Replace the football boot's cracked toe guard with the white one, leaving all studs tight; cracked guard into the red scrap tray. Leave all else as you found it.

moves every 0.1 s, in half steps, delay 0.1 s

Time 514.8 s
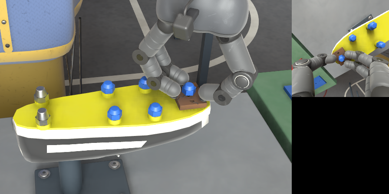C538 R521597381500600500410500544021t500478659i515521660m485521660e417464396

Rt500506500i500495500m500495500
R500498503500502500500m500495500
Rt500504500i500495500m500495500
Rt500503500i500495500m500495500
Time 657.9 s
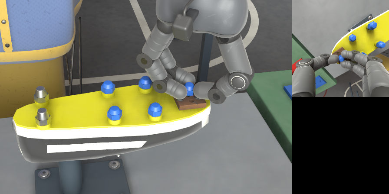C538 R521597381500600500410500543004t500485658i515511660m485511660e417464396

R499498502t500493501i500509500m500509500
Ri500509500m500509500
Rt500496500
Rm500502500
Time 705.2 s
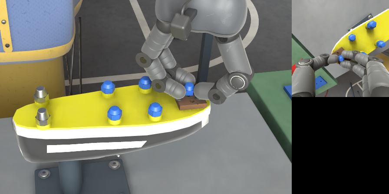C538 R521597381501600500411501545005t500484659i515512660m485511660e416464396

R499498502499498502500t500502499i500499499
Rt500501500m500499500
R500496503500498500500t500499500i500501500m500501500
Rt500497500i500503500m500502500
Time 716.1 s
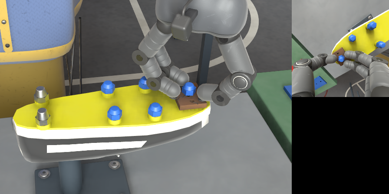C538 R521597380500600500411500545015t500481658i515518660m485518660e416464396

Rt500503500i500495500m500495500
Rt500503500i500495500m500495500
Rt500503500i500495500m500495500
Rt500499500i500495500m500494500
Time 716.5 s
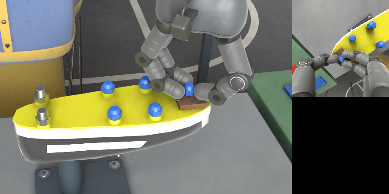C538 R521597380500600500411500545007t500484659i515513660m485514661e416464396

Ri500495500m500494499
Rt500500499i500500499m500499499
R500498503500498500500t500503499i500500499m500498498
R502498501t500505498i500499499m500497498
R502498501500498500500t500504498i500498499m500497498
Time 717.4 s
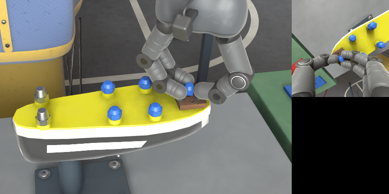C538 R521597381500600500410500544006t500484658i515511660m485512661e416464396

Rt500495500i500505500m500505500
R499498502i500509500m500509500
Ri500507500m500506499
Ri500504500
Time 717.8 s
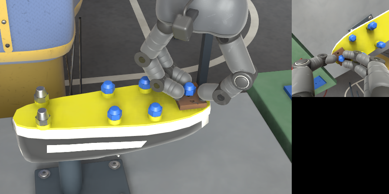C538 R521597381500600500410500544019t500478658i515518660m485519661e416464396

Rt500500501m500500499
hold
Rm500499500
hold
R500498503500502500500t500505499i500496500m500496500
R500498503500504500500i500495500m500496500
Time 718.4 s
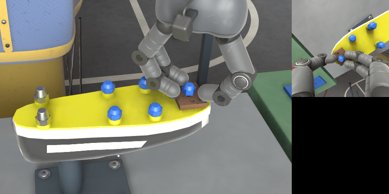C538 R521597381500600500410500544020t500478659i515521660m485520660e416464396

Rt500505500i500495500m500495500
Rt500503500i500495500m500496500
Rt500503500i500495500m500496500
Rt500503500i500495500m500495500
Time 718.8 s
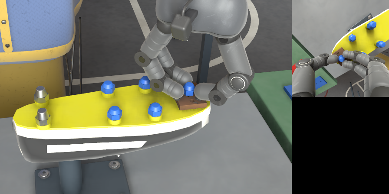C538 R521597381500600500411500545008t500484659i515514660m485514660e416464396

Rt500499500i500495500
Ri500500499m500495500
Ri500501500m500495500
R500498503500498500500i500499500m500498500
Rt500503499i500497499m500499499
R500498500500498500500m500499498
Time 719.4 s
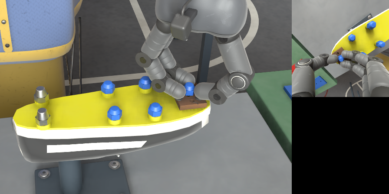C538 R520597381500600500410500544006t500483659i515512660m485511661e416464396

Rt500501499i500500499m500501499
R502498501500498500500t500497500i500506500m500506500
Rt500494500i500509500m500509500
R499498502i500509500m500509500
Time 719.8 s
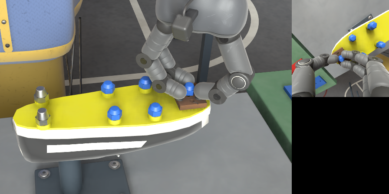C538 R521597381500600500410500544007t500483658i515512660m485513660e417464396

hold
Ri500502500m500502500
hold
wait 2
R500498503499502502500
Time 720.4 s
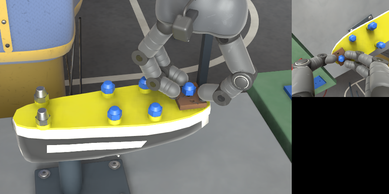C538 R521597381500600500410500543021t500478658i515521660m485521660e416464396

R499498504499504502500t500505500i500496500m500496500
R499498504498504499500t500506500i500495500m500495500
Ri500495500m500495500
Rt500503500i500495500m500495500
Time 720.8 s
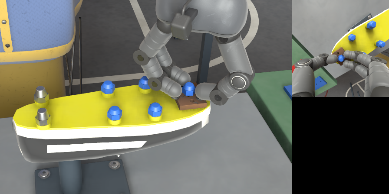C538 R520597381500600500411500545011t500483658i515517660m485517660e416464396

Rt500498500i500495500m500495500
Ri500495500m500495500
Ri500495500m500495500
Ri500499500m500495500
Rt500501500m500499500
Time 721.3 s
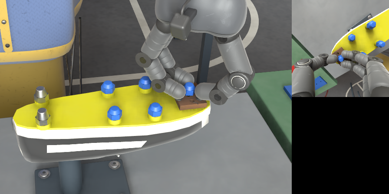C538 R520597381500600500411500545008t500481658i515511660m485511661e416464396

R502498501500498500500t500503499i500499499m500499499
Rt500505498i500497498m500498498
R502498501500496500500i500496498
Rt500501499i500500499m500500498
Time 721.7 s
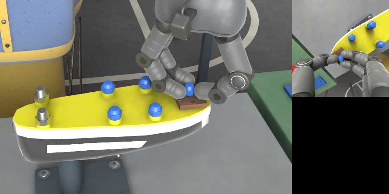C538 R520597381500600500410500545005t500483658i515511660m485511660e416464396

Rt500497501i500505500m500506500
Rt500494501i500509500m500509500
Ri500509500m500509500
Rm500506500
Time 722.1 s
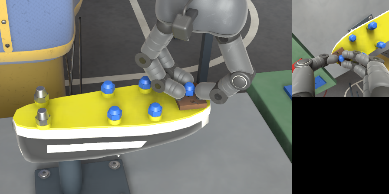C538 R521597381500600500410500543011t500481658i515515660m485515660e416464396

hold
Ri500501500m500501500
hold
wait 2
R499498502500502500500e503500502
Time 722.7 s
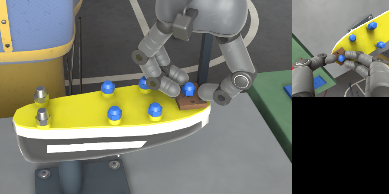C538 R521597381500600500410500543021t500478659i515521660m485521660e416464396

R499498502500504500500t500505500i500496500m500496500
R499496502500504500500i500495500m500495500
Rt500505500
Rt500503500i500495500m500495500
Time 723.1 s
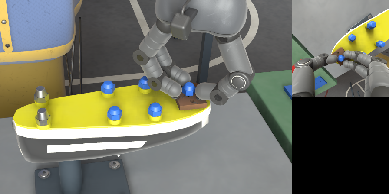C538 R521597381500600500411500545013t500482659i515517660m485517660e416463396

Rt500503500i500495500m500495500
Rt500499500i500495500m500495500
Rt500498500i500495500m500495500
Ri500495500m500495500
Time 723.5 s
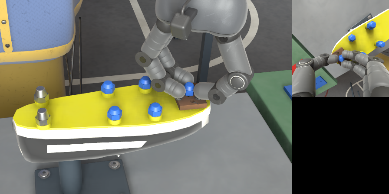C538 R520597381500600500411500545007t500483659i515512660m485512660e416463396

Ri500501500m500495500
R502498501500498500500t500502499i500500499m500499499
R502500501500496500500t500504498i500499498m500498498
Rt500505498i500497499
Rt500501499i500500499m500500498
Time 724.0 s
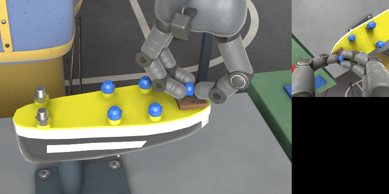C538 R520597381500600500410500544005t500484658i515511659m485511660e416463396

Rt500497500i500506500m500506499
Rt500494501i500509501m500509500
Rt500494501i500509501m500509501
hold
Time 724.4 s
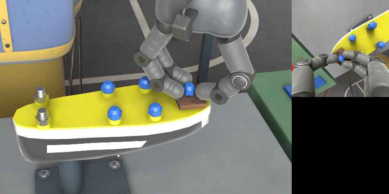C538 R521597381500600500410500544017t500479658i515518660m485519660e416463396

Rm500502500
hold
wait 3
R499498502500502500500t500506500i500496500m500496500
Ri500495500m500495500
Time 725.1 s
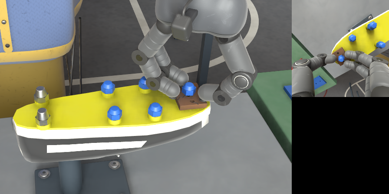C538 R521597381500600500410500544021t500478659i515521660m485520660e416463396

R500498503500502500500t500506500i500495500
Rt500504500i500495500m500495500
Rt500503500i500495500m500495500
Rt500498500i500495500m500495500
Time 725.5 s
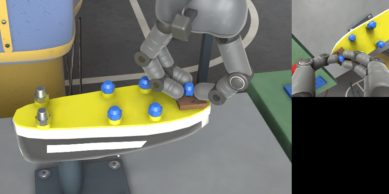C538 R521597381500600500411500545008t500484659i515515660m485515660e416464396

Ri500495500m500495500
Ri500499500m500495500
Rt500501499i500499499m500500499
R500498500500498500500t500503499i500498499m500499499
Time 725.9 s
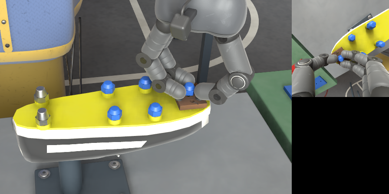C538 R520597381500600500411500545007t500482659i515511661m485510661e416463396

Rt500505498i500497498m500498498
R500496503499498502500t500504498
Rt500501499i500501499m500500499
R500498503500498500500t500497500i500506500m500506500
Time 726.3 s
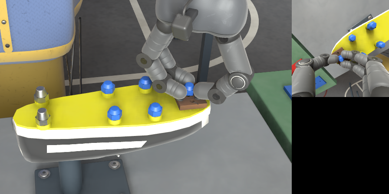C538 R521597381500600500410500544004t500484658i515511660m485511660e417463397

Rt500494500i500509500m500509500
R499496502t500494500i500509500m500509500
Rm500505500
Ri500502500
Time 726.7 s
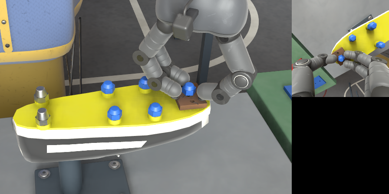C538 R520597381500600500410500543020t500478658i515520660m485520660e417463397

hold
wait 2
R499500502500504500500
Rt500505500i500496500m500496500
R502498501500504500500t500506500m500495500
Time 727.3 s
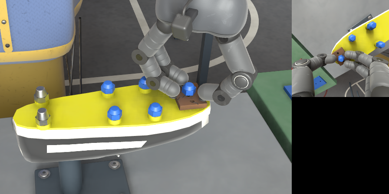C538 R520597381500600500411500545021t500478658i515521660m485520660e417463397

R500498503i500495500m500495500
Rt500503500i500495500m500495500
Rt500503500i500495500m500495500
Ri500495500m500495500
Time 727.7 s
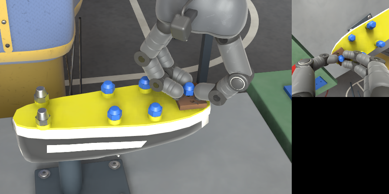C538 R521597381500600500411500546009t500483658i515515660m485514660e417464396

Rt500498500i500495500m500495500
Ri500495500m500501500
R500498503498498499500i500495500
R502498501t500503499i500500499m500498499
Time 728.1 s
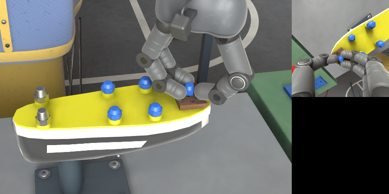C538 R520597381500600500411500546007t500482658i515510660m485512660e417464396

R502498501500496500500t500505498i500499498m500496498
hold
Rt500501499i500501499m500499499
Rt500496501i500506500m500505500
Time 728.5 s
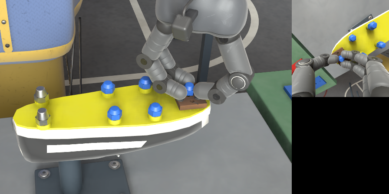C538 R521597381500600500410500544005t500485658i515511660m485512660e417463396

Rt500494501i500509500m500508500
Rt500494501i500509500m500508500
Rm500506500
Ri500502500m500503500
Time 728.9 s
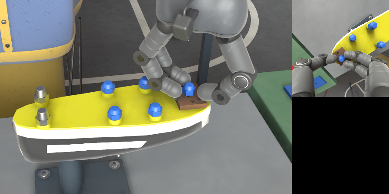C538 R521597381500600500410500544018t500479659i515520660m485519660e417463396

Rm500501500
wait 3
R499498502
R499498502500502500500t500505500i500496500m500496500
Rm500495500
Rt500505500i500496500m500495500
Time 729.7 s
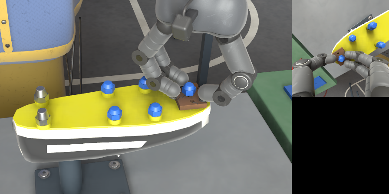C538 R521597381500600500410500544019t500479659i515520660m485520660e417464396

Rt500504500i500496500m500495500
Rt500503500i500496500m500495500
Rt500503500i500496500m500495500
Rt500498500i500496501m500495500
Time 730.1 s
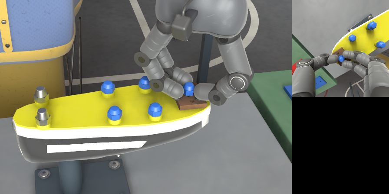C538 R521597381500600500410500544007t500484659i515514660m485514660e417464396

Ri500496501m500495500
Ri500495500m500494499
Rt500502499i500499499m500499499
R502498501500498500500t500504498i500499498m500498498
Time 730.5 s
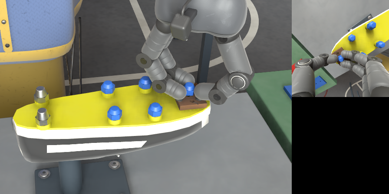C538 R520597381500600500410500544006t500482659i515510661m485511661e416463396

R502498501t500505498i500499498m500498498
Rt500502499i500501499m500500499
Rt500497500i500506500m500505499
Rt500494500i500509500m500509499
Rt500494501i500509501m500508500
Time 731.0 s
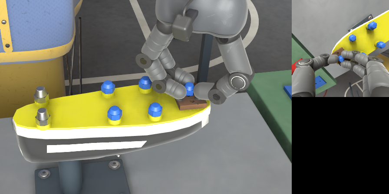C538 R521597381500600500410500544007t500484658i515513660m485513660e417464396

Rt500496500i500505500
Ri500502500
hold
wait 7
R499498502500502500500t500505500i500496500m500496500
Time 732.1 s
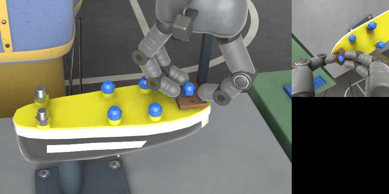C538 R521597381500600500410500544020t500478658i515520660m485520660e417463396

Rt500506500i500495500m500495500
Rm500495500
R500498503t500503500i500495500m500495500
Rt500503500i500495500m500495500
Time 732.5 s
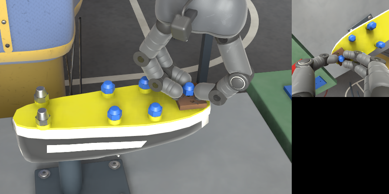C538 R520597380500600500410500544010t500483658i515516660m485516660e416464396

Rt500498500i500495500m500495500
Ri500495500m500495500
Ri500495500m500494500
Rt500501500i500500499m500499499
Rt500503499i500499499m500499498
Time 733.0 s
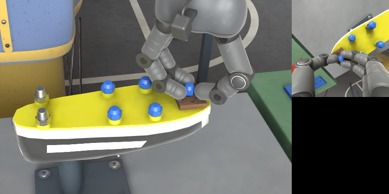C538 R520597381500600500410500544006t500482658i515510660m485510661e416464396

R502498501500498500500t500505498i500498498m500498497
Rm500497498
Rt500500499i500499500m500499500
Rt500497501i500501501m500501501
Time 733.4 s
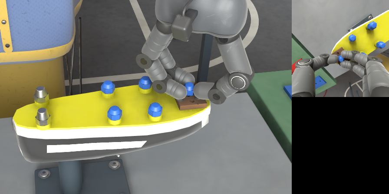C538 R520597381500600500410500544006t500483658i515511660m485512660e416464396

Rt500496501i500502501m500502501
Rt500495501i500504500m500504500
Rt500495500i500505500m500505500
Ri500510499m500510499
Rt500499500i500507500m500507500
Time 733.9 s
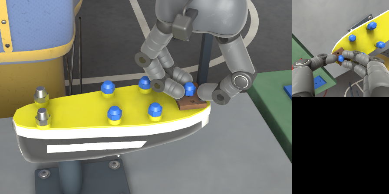C538 R521597381500600500410500544017t500477659i515516660m485517660e416464396

Ri500504500m500504500
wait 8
Rt500506500i500496500m500495500
R502498501500502500500i500495500
Rt500506500i500495500m500495500
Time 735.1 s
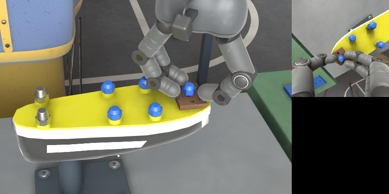C538 R521597381500600500410500544016t500480659i515519660m485519660e417464396

Rt500504500i500495500m500495500
Rt500503500i500495500m500495500
Rt500503500i500495500m500495500
Rt500498500i500495500m500494500
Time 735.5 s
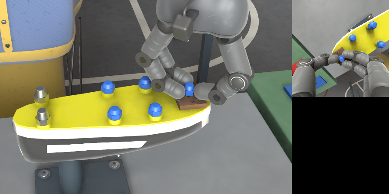C538 R521597381500600501410500544007t500485659i515514660m485514661e417464396

Ri500500499m500494499
Rt500501499i500499499m500499499
Rt500505498i500498499m500499498
R500498500499498502500t500506497i500496498m500498497
R499498502t500503498i500497499m500497498
Rt500500499i500500499m500499500
